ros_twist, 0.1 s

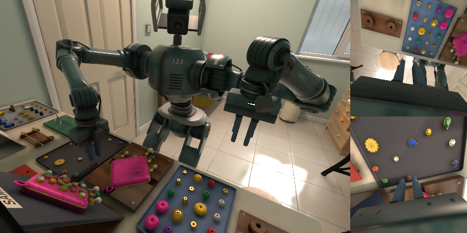R 477 -39 44, 0 0 -100, -100 -3 0, 18. L 333 385 210, -1 -1 -100, 7 -100 1, 20. Base. Camera 740 411 451, -78 -43 -46, -51 86 7

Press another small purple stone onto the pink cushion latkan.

right_twist: {linear: {x: 0.006, y: 0.002, z: -0.014}, angular: {x: 0.00, y: 0.00, z: 0.00}}
right_gripper: {position: 0.018}
left_twist: {linear: {x: 0.000, y: 0.000, z: 0.000}, angular: {x: 0.00, y: 0.00, z: 0.00}}
left_gripper: {position: 0.020}
cmd_vel: {linear: {x: 0.000, y: 0.000}, angular: {z: 0.00}}
